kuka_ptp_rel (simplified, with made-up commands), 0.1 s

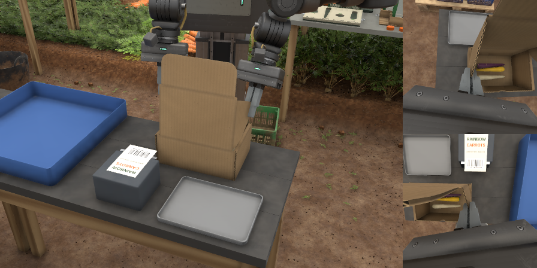R joints 116 10 -113 99 -69 7 -4, 570 -92 191, 26 -2 -96, 2 -100 3, 2. L joints 100 28 -99 110 -67 -20 -35, 591 130 157, 48 -19 -86, -41 -91 -3, 3. Torso joints 694. Base. Camera 1492 130 671, -83 -11 -55, -14 99 1

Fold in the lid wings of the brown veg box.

R: PTP_REL {A1 -0.21, A2 -0.81, A3 0.01, A4 -0.18, A5 -0.43, A6 -0.54, A7 4.45}
R: GRIP(3.0)
L: PTP_REL {A1 0.80, A2 -2.18, A3 -1.75, A4 0.58, A5 -0.91, A6 -1.77, A7 6.78}
L: GRIP(3.1)
SET_torso({t1 0.9})
